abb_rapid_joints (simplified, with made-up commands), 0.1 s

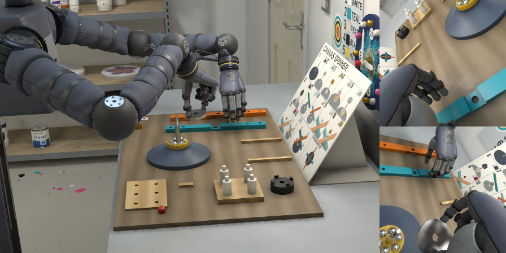R joints 69 44 -65 115 69 -70 22, 499 -81 1008, -4 3 -100, 70 72 -1, 28, tips 16 17 125, 15 76 125, 6 45 62, -10 43 56, -22 42 51. L joints 64 30 -61 66 96 -76 -67, 608 141 907, 4 0 -100, 4 100 0, 40, tips 15 -19 124, 21 -74 126, 4 -74 125, -12 -75 122, -27 -77 109. Torso joints 709. Base. Camera 408 -1687 1569, 4 93 -35, 100 -6 -4
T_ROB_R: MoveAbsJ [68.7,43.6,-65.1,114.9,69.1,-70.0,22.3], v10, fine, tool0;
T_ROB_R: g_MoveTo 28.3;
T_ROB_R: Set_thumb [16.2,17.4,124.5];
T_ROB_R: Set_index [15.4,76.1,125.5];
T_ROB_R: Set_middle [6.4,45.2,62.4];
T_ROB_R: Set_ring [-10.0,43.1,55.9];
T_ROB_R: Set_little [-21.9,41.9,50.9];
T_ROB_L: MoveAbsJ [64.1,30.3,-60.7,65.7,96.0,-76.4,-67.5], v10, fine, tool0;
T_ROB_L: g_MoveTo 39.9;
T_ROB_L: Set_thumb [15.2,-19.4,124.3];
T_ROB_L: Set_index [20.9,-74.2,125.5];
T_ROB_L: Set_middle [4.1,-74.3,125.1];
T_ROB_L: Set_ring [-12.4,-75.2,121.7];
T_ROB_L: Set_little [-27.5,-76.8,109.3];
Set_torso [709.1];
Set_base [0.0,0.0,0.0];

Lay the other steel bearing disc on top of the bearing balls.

T_ROB_R: MoveAbsJ [69.3,42.9,-64.9,121.4,67.7,-73.2,29.2], v300, fine, tool0;
T_ROB_R: g_MoveTo 13.3;
T_ROB_R: Set_thumb [16.9,34.6,121.3];
T_ROB_R: Set_index [17.1,60.9,122.2];
T_ROB_R: Set_middle [6.5,44.5,62.5];
T_ROB_R: Set_ring [-10.3,42.6,56.2];
T_ROB_R: Set_little [-21.3,41.5,51.0];
T_ROB_L: g_MoveTo 40.1;
T_ROB_L: Set_thumb [15.3,-19.0,124.3];
T_ROB_L: Set_index [20.9,-74.8,125.7];
T_ROB_L: Set_middle [4.1,-74.8,125.2];
T_ROB_L: Set_ring [-12.4,-75.0,121.7];
T_ROB_L: Set_little [-27.4,-76.6,109.3];
